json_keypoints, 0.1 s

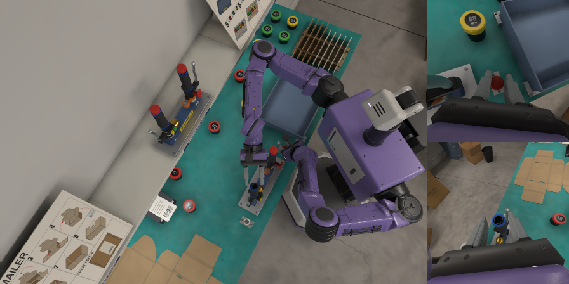R 465 -56 278, 30 71 -64, 92 -38 0, 45. L 250 -190 48, 8 -57 -82, -99 -13 0, 31. Base. Camera 605 214 1556, -4 -35 -94, -92 39 -10
{"right": {"points": [429.7, -140.8, 355.0, 435.1, -43.3, 278.1, 495.1, -68.2, 278.2]}, "left": {"points": [240.8, -121.9, 145.9, 225.0, -193.5, 47.6, 275.3, -186.8, 47.7]}, "base": [0.0, 0.0, 0.000]}

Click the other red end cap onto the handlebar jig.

{"right": {"points": [425.0, -170.9, 358.8, 437.3, -74.9, 280.9, 495.3, -104.3, 280.9]}, "left": {"points": [240.1, -118.1, 176.8, 227.3, -188.8, 78.5, 267.9, -184.5, 78.6]}, "base": [-0.3, 0.0, 0.000]}
